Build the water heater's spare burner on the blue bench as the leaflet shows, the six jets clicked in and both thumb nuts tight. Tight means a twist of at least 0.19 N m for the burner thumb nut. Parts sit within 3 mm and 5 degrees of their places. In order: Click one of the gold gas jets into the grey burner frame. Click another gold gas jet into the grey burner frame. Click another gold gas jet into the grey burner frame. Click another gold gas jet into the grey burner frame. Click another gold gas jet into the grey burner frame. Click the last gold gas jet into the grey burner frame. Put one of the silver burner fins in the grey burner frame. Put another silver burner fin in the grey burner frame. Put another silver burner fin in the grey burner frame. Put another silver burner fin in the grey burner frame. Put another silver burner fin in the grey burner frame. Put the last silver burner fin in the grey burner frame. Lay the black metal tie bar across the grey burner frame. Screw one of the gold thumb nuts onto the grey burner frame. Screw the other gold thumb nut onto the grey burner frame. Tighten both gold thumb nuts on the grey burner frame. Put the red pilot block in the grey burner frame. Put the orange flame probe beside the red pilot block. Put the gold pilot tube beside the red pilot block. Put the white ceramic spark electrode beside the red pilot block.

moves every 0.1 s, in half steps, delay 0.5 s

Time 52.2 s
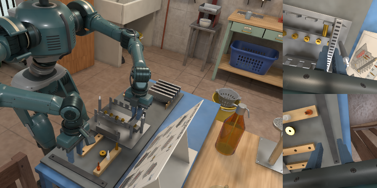C534 R459669393499600500454500411033e387598392 L513668453499600500588501452011e498606527

hold
L500488502498498500500
L502466502500492500500
L507452509500484500503
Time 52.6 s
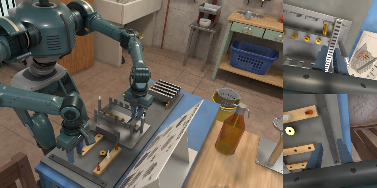C534 R459669393499600500454500411033e387598392 L513668453499600500588501453019e498606526

L510456523500474500500
L519470538500466500500
L524488548500464500500
L529500556500462500500e527494556
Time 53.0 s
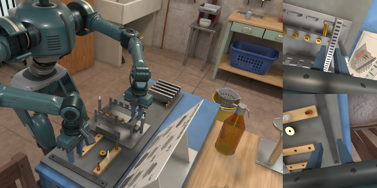C534 R459669393499600500454500411033e387598392 L513665453499600500589500455019e499605527

L531504560502460502500e523494558
L531508562502462502500
L531510562500462500500
L531506562500462500500
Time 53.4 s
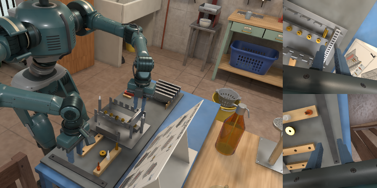C534 R459669393499600500454500411033e387598392 L517658461500600499597500477022e504601535

L531506562500462500500
L531506560502462500500
L531508562502462500500
L531508562500462500500
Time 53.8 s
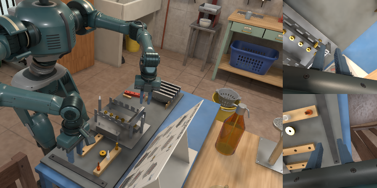C534 R459669393499600500454500411033e387597392 L524660474500600500600500506022e509601548

L531508562500462500500
L531506560500462502500
L531506560502462502500
L531506560502462500500
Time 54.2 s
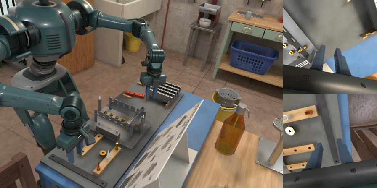C534 R459669393499600500454500411033e387597392 L530661487500600500594500534022e511601560

L531506562500462500500
L529510558500462500500
L524518550500462500500
L519528536502468500500
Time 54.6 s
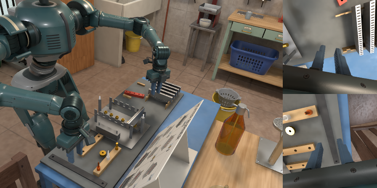C534 R459669393499600500454500411033e387597392 L537662501499600500580500560022e512602571

L512538523502476500500
L507534511500484500500
L503518506
hold
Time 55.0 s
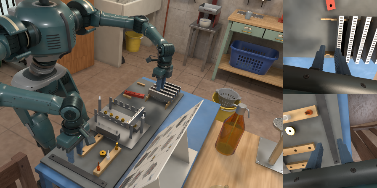C534 R459669393499600500454500411033e387597392 L544665513500600500559500581022e511603580

hold
hold
hold
hold
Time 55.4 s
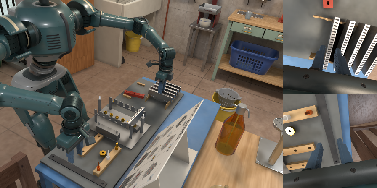C534 R459669393499600500454499411033e387597392 L545671516499600500548500588022e511606582

L498498498
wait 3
L498516500
L498530500
L498536500
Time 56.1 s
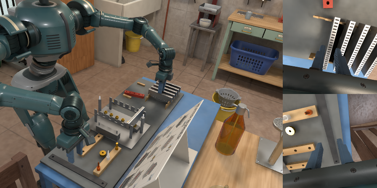C534 R459669393499600500454500411033e387597392 L545671516500600500548500588022e511606582

L500530500
L500518500
hold
hold
L500498500500498500478
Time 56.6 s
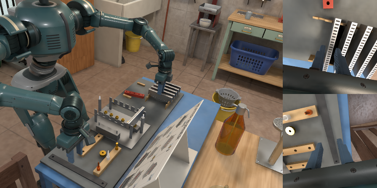C534 R459669393499600500454499411033e387597392 L545675516500600501548500587022e510608581

hold
hold
L500500500
L500498500
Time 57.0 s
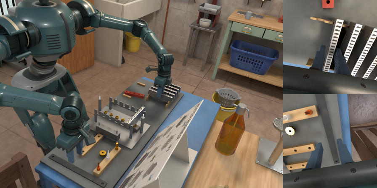C534 R459669393499600500454500411033e387597392 L545678516500600501548500588022e510609581

L500480500500502500500
L500460498500506500500
R500500500 L495440492500516500500
L489428485500526500500
